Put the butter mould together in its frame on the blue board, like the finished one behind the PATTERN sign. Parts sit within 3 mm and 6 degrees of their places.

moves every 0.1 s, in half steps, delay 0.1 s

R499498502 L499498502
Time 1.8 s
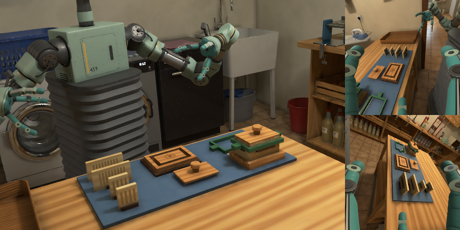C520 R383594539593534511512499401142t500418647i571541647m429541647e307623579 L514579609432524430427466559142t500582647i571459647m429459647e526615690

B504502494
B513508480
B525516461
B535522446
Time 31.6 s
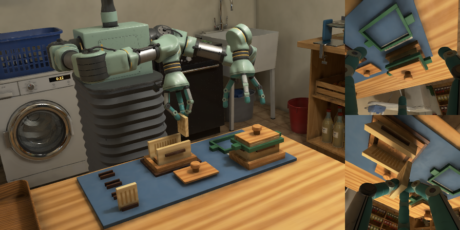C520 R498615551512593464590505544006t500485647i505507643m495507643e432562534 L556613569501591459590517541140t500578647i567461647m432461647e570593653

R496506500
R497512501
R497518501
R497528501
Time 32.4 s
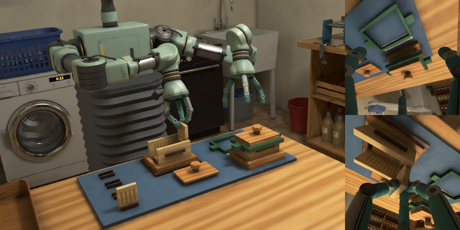C520 R498623551513593465590503544006t500485647i505507643m495507643e432569533 L556613569501591459590517541140t500578647i567461647m432461647e570593653

R497540501
R497530501
R496524503
R496518503
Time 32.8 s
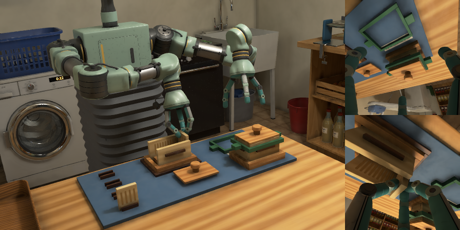C520 R498632551513593465590503544006t500485647i505507643m495507643e431575533 L556613569501591459590517541140t500578647i567461647m432461647e570593653

R497512501
R497506501
hold
hold
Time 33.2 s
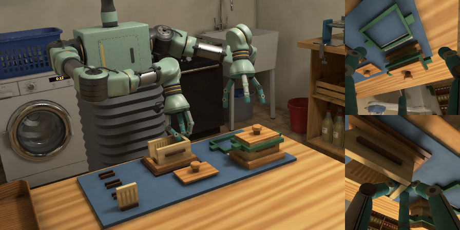C520 R498635551513593465590503544006t500485647i505507643m495507643e431577534 L556613569501591459590517541140t500578647i567461647m432461647e570593653

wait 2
R497496501t500514493i489491492m511491492
Rt500501500i499500500m501500500
Rt500498500i501501500m499501500
R497496501t500497500i502501500m498501500
R497494501t500497499i503501499m497501499
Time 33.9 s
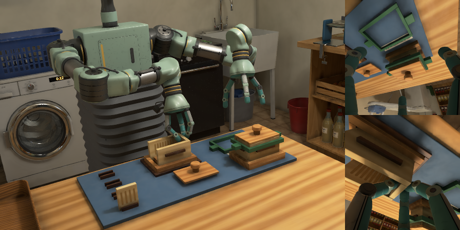C520 R498635551513593465590503544009t500483647i507508644m494508644e431577534 L556613569501591459590517541140t500578647i567461647m432461647e570593653

R497488501t500493499i508503500m492503500
R497474501t500485499i517507502m483507502
R496456500500498500500t500479500i524511503m475511503
R490428488497490507500t500475500i528514502m472514502
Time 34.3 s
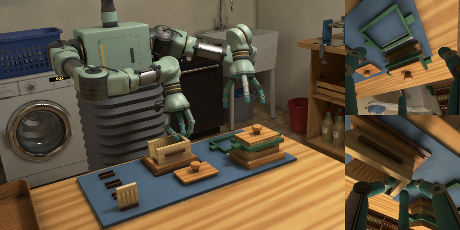C520 R498633551513593465590503544024t500475646i514511644m486511644e431576533 L556613569501591459590517541140t500578647i567461647m432461647e570593653

R483412472494478517500i521511501m478511501
R466422437492464530500i513507500
R450452407493450541500i506503500
R437482383495438551500
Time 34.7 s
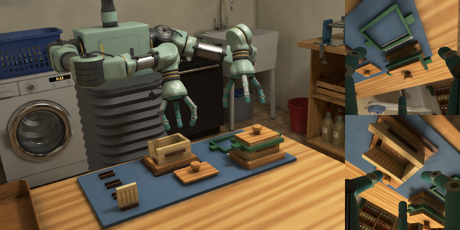C520 R495620546509593464583513554080t500451646i540524647m459524646e429563532 L556613569501591459590517541140t500578647i567461647m432461647e570593653

R433502376501430558500
R433510376509426560500i501500500
R434512379515424561500
R434512379523422558500
